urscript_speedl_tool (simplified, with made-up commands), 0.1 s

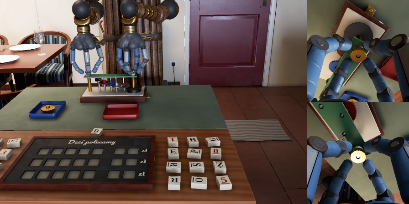R -324 436 1513, 0 100 0, -97 0 -24, 37, tips 0 -29 179, 29 0 179, 0 28 179, -29 0 179. L -110 437 1506, 0 100 1, 95 0 -30, 38, tips 0 29 179, 29 0 179, 0 -28 178, -29 0 179. Base. Camera 1337, -1 37 93, 100 3 0

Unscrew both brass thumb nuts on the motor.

right: speedl(in_tool([-0.007, 0.003, 0.000, 0.02, -0.05, 1.80]), a=5)
right: rq_move(206)
right: set_thumb([0.000, 0.000, 0.000])
right: set_index([0.000, 0.000, 0.000])
right: set_middle([0.000, 0.000, 0.000])
right: set_ring([0.000, 0.000, 0.000])
left: speedl(in_tool([0.008, -0.001, -0.002, 0.00, 0.00, 1.83]), a=5)
left: rq_move(205)
left: set_thumb([0.000, 0.000, 0.000])
left: set_index([0.000, 0.000, 0.000])
left: set_middle([0.000, 0.000, 0.000])
left: set_ring([0.000, 0.000, 0.000])
set_base([0.000, 0.000, 0.00])
